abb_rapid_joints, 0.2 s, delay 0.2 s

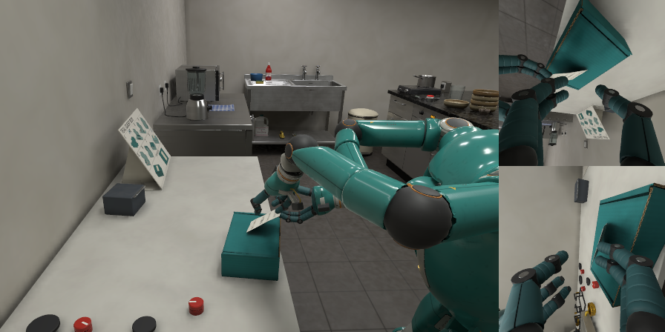R joints 98 22 -93 110 10 -97 -78, 516 83 162, 96 12 -25, -22 -19 -96, 41, tips 0 -29 145, 12 31 147, -12 27 147. L joints 90 74 -68 106 -85 60 98, 539 175 195, 38 -37 -85, 71 70 2, 40, tips 0 29 145, 12 -28 147, -12 -28 146. Torso joints 477. Base. Camera 356 1001 636, 26 -90 -36, -96 -28 2
T_ROB_R: MoveAbsJ [98.0,21.8,-92.7,110.3,9.7,-97.1,-78.1], vmax, fine, tool0;
T_ROB_R: g_MoveTo 41.2;
T_ROB_R: Set_thumb [0.0,-29.3,145.5];
T_ROB_R: Set_index [11.5,30.6,147.3];
T_ROB_R: Set_middle [-11.5,27.5,147.0];
T_ROB_L: MoveAbsJ [90.0,74.3,-67.9,106.0,-85.5,60.1,97.8], vmax, fine, tool0;
T_ROB_L: g_MoveTo 39.9;
T_ROB_L: Set_thumb [0.0,29.1,145.4];
T_ROB_L: Set_index [11.5,-28.2,146.9];
T_ROB_L: Set_middle [-11.5,-27.6,146.2];
Set_torso [476.9];
Set_base [0.0,0.0,0.0];

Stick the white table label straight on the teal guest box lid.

T_ROB_R: MoveAbsJ [98.0,21.0,-92.9,109.6,9.4,-97.6,-78.1], vmax, fine, tool0;
T_ROB_R: g_MoveTo 41.3;
T_ROB_R: Set_thumb [0.0,-29.4,145.4];
T_ROB_R: Set_index [11.5,29.4,146.2];
T_ROB_R: Set_middle [-11.5,27.6,146.9];
T_ROB_L: MoveAbsJ [89.9,74.3,-67.9,106.0,-85.4,60.0,97.8], vmax, fine, tool0;
T_ROB_L: g_MoveTo 40.5;
T_ROB_L: Set_thumb [0.0,29.6,145.3];
T_ROB_L: Set_index [11.5,-28.1,146.9];
T_ROB_L: Set_middle [-11.5,-27.7,146.1];
